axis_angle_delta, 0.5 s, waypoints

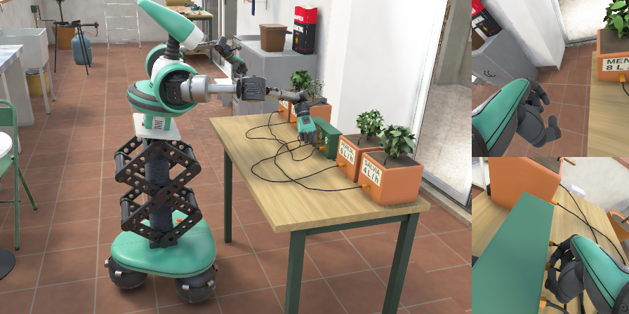R 630 -286 33, 19 -5 -98, -21 -98 1, 0, tips 14 39 105, 19 54 108, 7 46 62, -10 43 55, -22 42 51. L 475 326 193, 11 -17 -98, -82 -57 1, 12, tips 18 -28 107, 17 -66 108, 7 -43 75, -10 -40 66, -21 -39 59. Base. Camera -159 -1827 758, 25 87 -42, 96 -27 1

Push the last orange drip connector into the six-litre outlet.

right position: -0.4 0.0 0.0; rotation: 0.16 0.00 0.99 0.3; gripper: 0.0; thumb: 0.6 2.2 -1.5; index: 0.5 -2.2 -1.7; middle: 0.0 0.0 0.0; ring: 0.0 0.0 0.0; little: 0.0 0.0 0.0
left position: 0.2 0.0 -0.1; rotation: -0.22 0.97 -0.02 0.1; gripper: 1.2; thumb: 0.0 0.1 -0.1; index: 0.0 0.0 0.1; middle: 0.0 0.0 -0.1; little: -0.1 0.0 0.0
base: 0.0 0.0 0.1
